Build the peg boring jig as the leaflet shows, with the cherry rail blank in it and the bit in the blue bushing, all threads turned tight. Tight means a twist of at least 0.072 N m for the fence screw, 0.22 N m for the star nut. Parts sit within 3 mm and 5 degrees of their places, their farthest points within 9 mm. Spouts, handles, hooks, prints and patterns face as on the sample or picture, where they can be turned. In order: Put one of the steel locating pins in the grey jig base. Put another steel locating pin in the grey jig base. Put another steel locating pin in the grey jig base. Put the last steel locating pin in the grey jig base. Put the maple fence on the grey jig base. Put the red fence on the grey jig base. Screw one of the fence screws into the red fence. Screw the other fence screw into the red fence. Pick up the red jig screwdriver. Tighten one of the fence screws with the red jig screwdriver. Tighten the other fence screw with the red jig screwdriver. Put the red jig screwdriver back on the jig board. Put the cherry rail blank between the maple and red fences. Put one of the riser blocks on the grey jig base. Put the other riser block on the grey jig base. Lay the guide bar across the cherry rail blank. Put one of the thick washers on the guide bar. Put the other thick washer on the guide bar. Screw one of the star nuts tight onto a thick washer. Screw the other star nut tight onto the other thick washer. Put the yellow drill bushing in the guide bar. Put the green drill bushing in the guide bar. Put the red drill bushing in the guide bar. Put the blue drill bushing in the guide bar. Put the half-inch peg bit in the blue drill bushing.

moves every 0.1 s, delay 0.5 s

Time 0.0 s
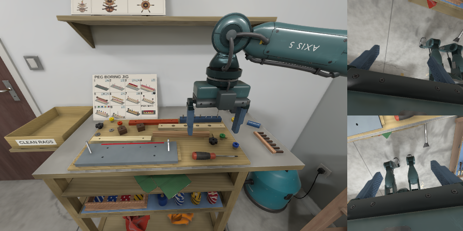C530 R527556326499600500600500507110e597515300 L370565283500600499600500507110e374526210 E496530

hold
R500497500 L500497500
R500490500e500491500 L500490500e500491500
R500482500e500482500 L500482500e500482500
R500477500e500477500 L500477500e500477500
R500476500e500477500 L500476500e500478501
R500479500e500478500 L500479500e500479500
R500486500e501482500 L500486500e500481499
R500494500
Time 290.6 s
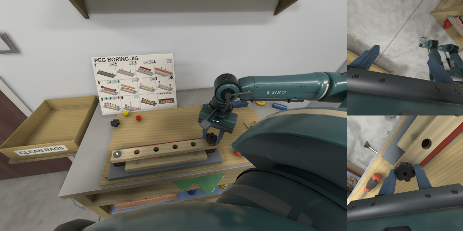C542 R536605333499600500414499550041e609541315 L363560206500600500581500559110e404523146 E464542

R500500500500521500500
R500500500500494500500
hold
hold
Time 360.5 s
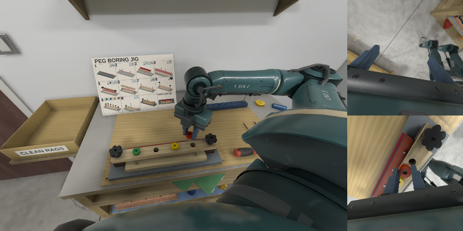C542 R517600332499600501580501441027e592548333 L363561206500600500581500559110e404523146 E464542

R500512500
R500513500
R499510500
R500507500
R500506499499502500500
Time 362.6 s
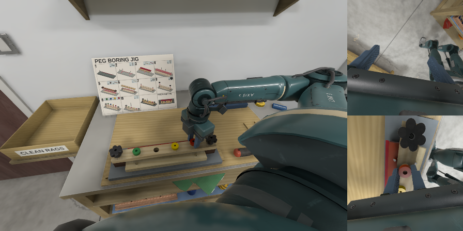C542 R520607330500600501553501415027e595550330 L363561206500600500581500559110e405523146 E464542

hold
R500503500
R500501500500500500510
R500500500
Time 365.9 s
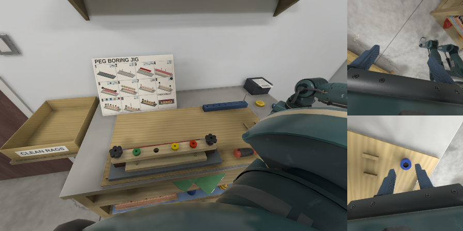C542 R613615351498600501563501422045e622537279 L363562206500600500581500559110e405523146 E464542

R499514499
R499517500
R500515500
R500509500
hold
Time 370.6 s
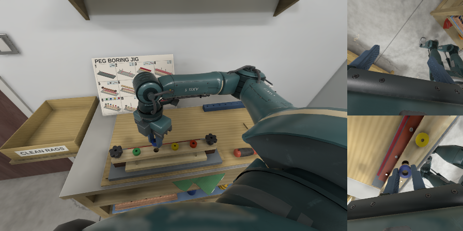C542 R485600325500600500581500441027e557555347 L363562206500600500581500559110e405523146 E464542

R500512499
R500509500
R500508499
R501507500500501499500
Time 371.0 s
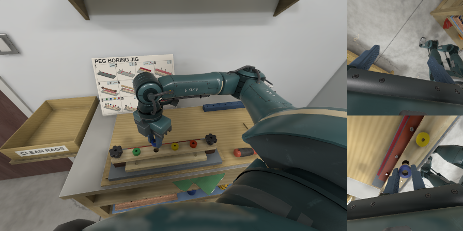C542 R485600325499600500581501441027e557555347 L363562206500600500581500559110e405523146 E464542

R501505500500510499500
R501506500500520500500
R500506500500526500500
R500505500500525500500
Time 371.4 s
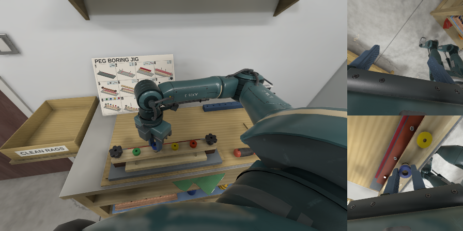C542 R485605324499600500581501441027e557557346 L363562206500600500581500559110e405523146 E464542

R500504500500516500500
hold
hold
R501507500
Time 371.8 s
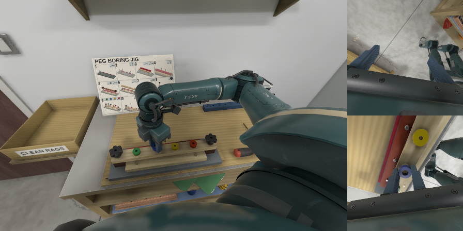C542 R485606325499600501569501427027e557558346 L363562206500600500581500559110e405523146 E464542

R501510500499501499500
R501512500
R501512500
hold
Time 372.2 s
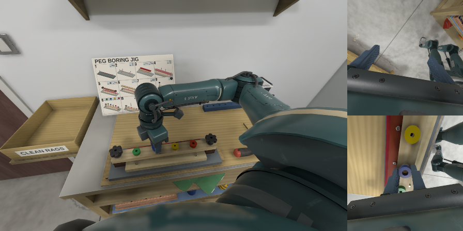C542 R485607324499600501554501416027e557559346 L363562206500600500581500559110e405523146 E464542

R501506500
hold
hold
R500503500
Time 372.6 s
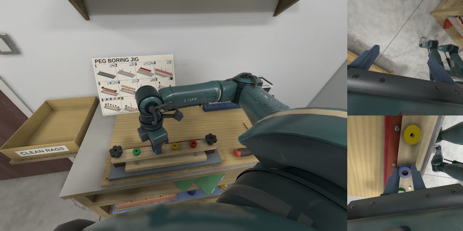C542 R485609325500600500553500415027e557560346 L363562206500600500581500559110e405523146 E464542

R500501500500500500510
R500500500
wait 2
R501498500
R503488502
R508478506500499499488
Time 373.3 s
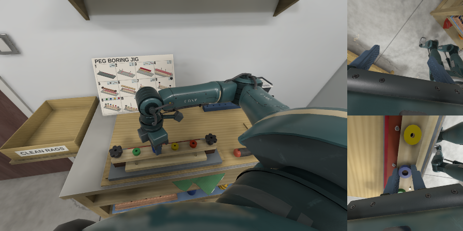C542 R485610325499600501553501415031e557561346 L363562206500600500581500559110e405523146 E464542

R521479517501499499500
R535487526501499498500
R543493532501499498500
R544496533501498498500
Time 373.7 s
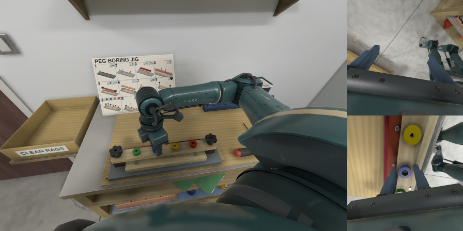C542 R486609324500600500553500415037e557560346 L363562206500600500581500559110e405523146 E464542

R544497533
R544498533501499498500
R544498533501499498500
R544498533502499498500
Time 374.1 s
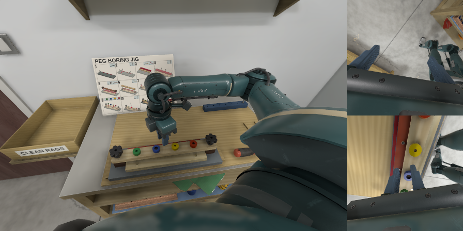C542 R494602331501600501554500416025e567556345 L363562206501600500581500559110e405523146 E464542

R544497533502499498500
R544497533501498498500
R544498533
R544498533501499499500
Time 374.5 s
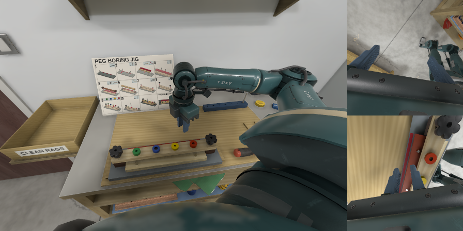C542 R513600345503600502556500417025e585552337 L363562206501600500581500559110e405523146 E464542

R544497532502499498500
R543497532502498498500
R543498533502498498500
R544498533
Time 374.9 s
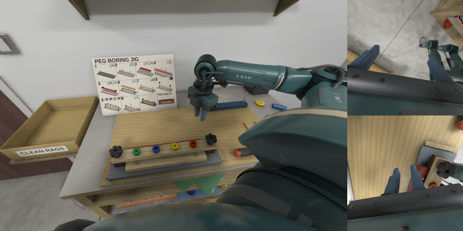C542 R531599359505600504558500418025e598548328 L363562206500600500581500559110e405523146 E464542

R544497533501499498500
R544497533501499498500
R543497533502499498500
R543498533502498498500
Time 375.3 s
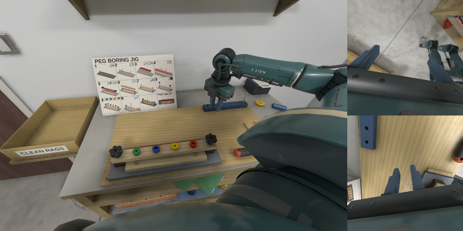C542 R550598373507600506559501419025e604545322 L363562206500600500581500559110e405523146 E464542

R543498533
R543498533501499498500
R543499533502499498500
R541500533502498498500e483503518
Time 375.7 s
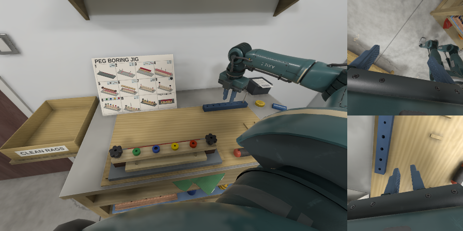C542 R568597387509599507560501420025e605544320 L363562206500600500581500559110e405523146 E464542

R533504526
R521506517
R510505509501500499500
hold
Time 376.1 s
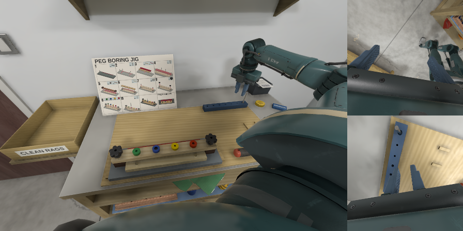C542 R587596401510599509562501421025e602546324 L363562206500600500581500559110e405523146 E464542

hold
hold
R500508500
R500515500
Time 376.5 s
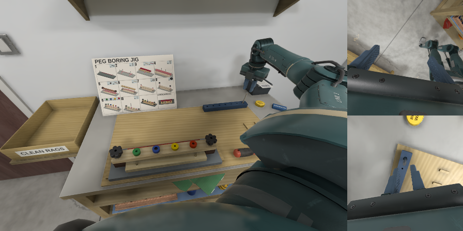C542 R601598411511599510563501422025e595548330 L363562206500600500581500559110e405523146 E464542

R500518500
R500518500
R500517500
R500515500
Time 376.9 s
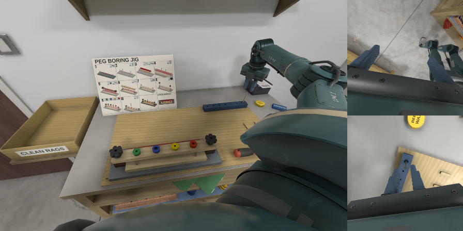C542 R602598412512599511563501422025e594548331 L363562206500600500581500559110e405523146 E464542

R500509500
R500503500
hold
R500500500500500500476
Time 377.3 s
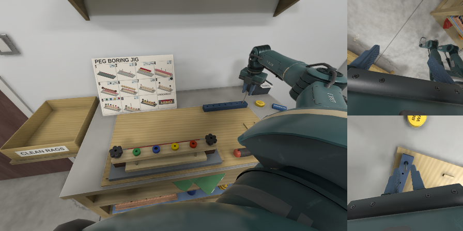C542 R602605412512599511563501422025e594549331 L363562206500600500581500559110e405523146 E464542

hold
hold
hold
hold
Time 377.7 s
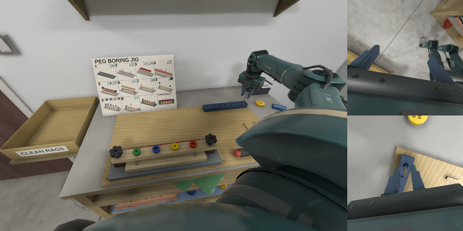C542 R602609412512599511563501422025e594551331 L363562206500600500581500559110e405523146 E464542

hold
hold
hold
R500489500
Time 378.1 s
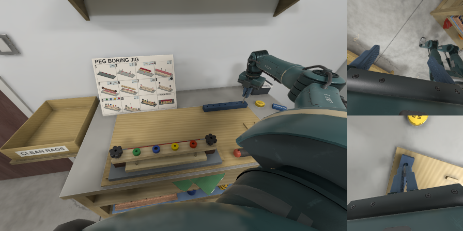C542 R602609412512599511563501422007e594551331 L363562206500600500581500559110e405523146 E464542

R498477499
R489472492500498500500
R477475483500496500500
R465483474500494500500
R458490468499494500500
R455495466499494501500
R454495465499495501500
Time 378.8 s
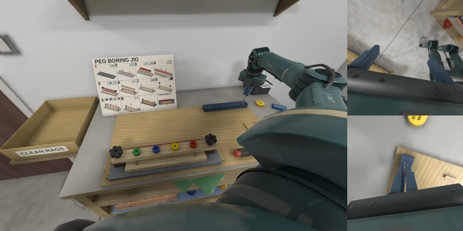C542 R601605412512599511563501422007e594549331 L363562206500600500581500559110e405523146 E464542

R454495465499495501500
R454495466500494500500
R454495466500494500500
R454494466499494501500
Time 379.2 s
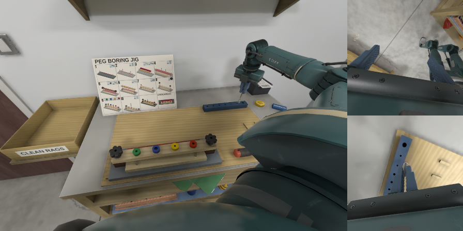C542 R589597402512598513569501427007e602546323 L363562206500600500581500559110e405523146 E464542

R453494466499494501500
R453495466499494501500
R453495465500495500500
R454495466500495500500
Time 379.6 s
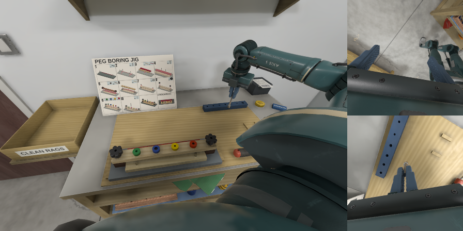C542 R570595388511598514574501433007e606544319 L363562206500600500581500559110e405523146 E464542

R454494466499494500500
R454494466499494501500e477504522 Le501500500
R454494467500494501500
R455494467500494500500
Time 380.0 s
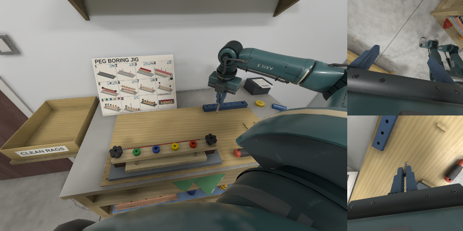C542 R550592373509599514580501440007e605544320 L363562206500600500581500559110e405523146 E464542

R455495466499494500500
R454495466499494500500
R454495466500494500500e454497525
R454495466500494501500e451486522
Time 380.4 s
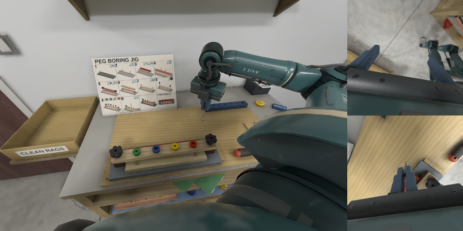C542 R531590358509599515585501447007e597547328 L363562206500600500581500559110e405523146 E464542

R454496466500495501500e449478517
R456497467500495500500e446478513
R463499473500495500500e454482508
R473500479499496500500e466484503
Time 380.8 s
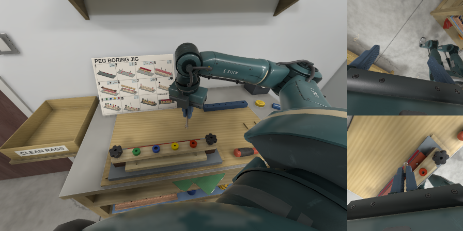C542 R512587344508599515589500454007e581549339 L363561206500600500581500559110e405522146 E464542

R486499489e484490501
Re496496500
R500500500
hold
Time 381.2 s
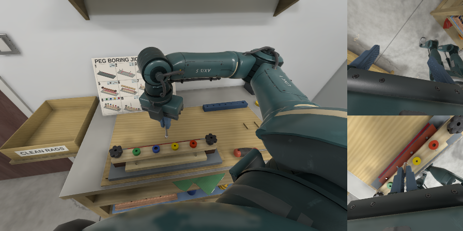C542 R493585330507598517592500461007e559541347 L363561206500600500581500559110e405522146 E464542

R500501500
R499506500
R499512500
R500513500
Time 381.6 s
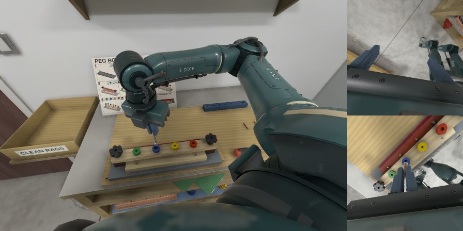C542 R486585324506599516594500465007e550537348 L363562206500600500581500559110e405522146 E464542

R500510500500500501500
R500508500
R500506500
R500504500
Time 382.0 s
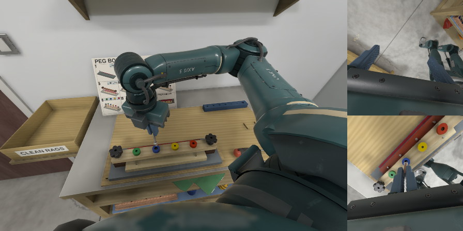C542 R486586324506599516593500465007e550537348 L363562206500600500581500559110e405522146 E464542

hold
hold
hold
R500508500
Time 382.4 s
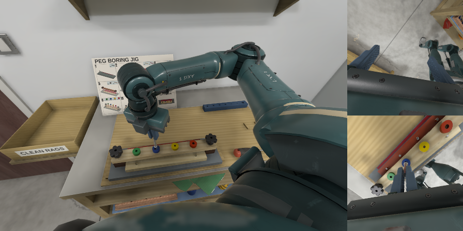C542 R485591324505599516594501465007e550540348 L363562206500600500581500559110e405522146 E464542

R500516500
R500516500
R500511500
hold
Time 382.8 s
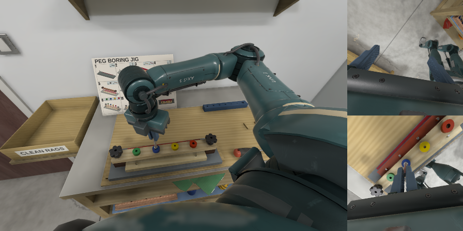C542 R485592324505599516593501465007e550540348 L363562206500600500581500559110e405522146 E464542

hold
hold
R500501500500500500510
hold
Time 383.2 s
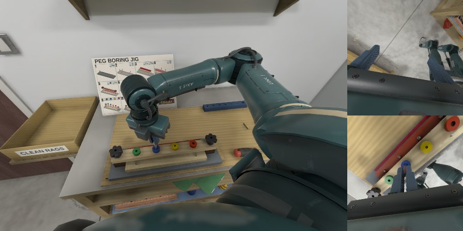C542 R485598324505599516593501464007e550543348 L363562206500600500581500559110e405522146 E464542

hold
hold
R500494500
R500484500
R502473501499500500500
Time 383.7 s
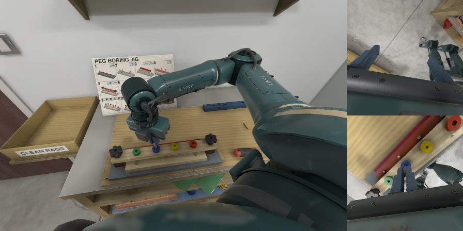C542 R485598324505599516593501464008e550543348 L363562206500600500581500559110e405522146 E464542

R507467503498500500500
R518468508497500501540
R533476515496500502540
R543483520496500502539
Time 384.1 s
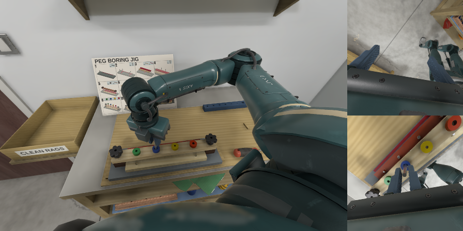C542 R485598324505599516593501464017e550543348 L363562206500600500581500559110e405522146 E464542

R546486521496500501500
R546486521496500501500
R546486521496500501500
R547487521496500501500
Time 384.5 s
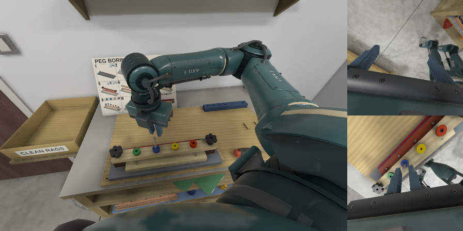C542 R489585326505599513594500465021e555538348 L363562206501600500581500559110e405522146 E464542

R546487522496500501500
R540488519497500501500
R531490515497500500500
R520494509
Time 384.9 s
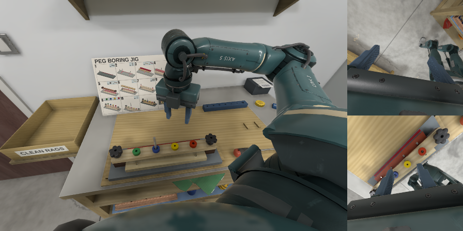C542 R507578334501600507594501465057e579539340 L363562206501600500581500559110e405522146 E464542

R509498504
hold
hold
hold
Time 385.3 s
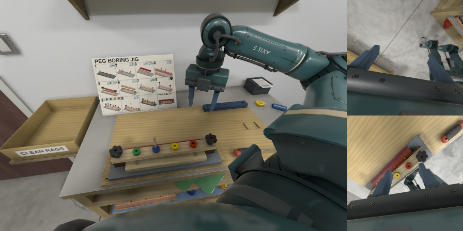C542 R526573343499600502594502465060e597541328 L363562206500600500581500559110e405522146 E464542

hold
hold
hold
hold
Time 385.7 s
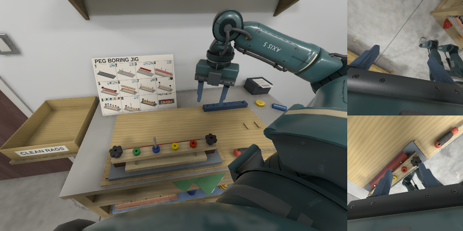C542 R532571345499600500594501465060e600542326 L363562206500600500581500559110e405522146 E464542

hold
hold
hold
hold
